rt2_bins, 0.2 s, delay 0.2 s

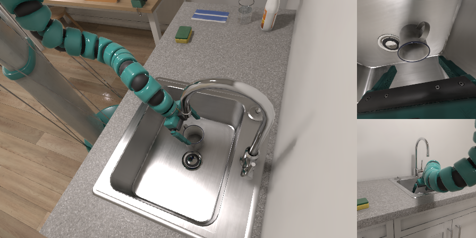R 468 -666 118, 41 -40 -82, 69 72 0, 110. Camera 349 -1030 813, 11 53 -84, 91 -40 -13

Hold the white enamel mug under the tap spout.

0 129 127 119 128 128 128 1
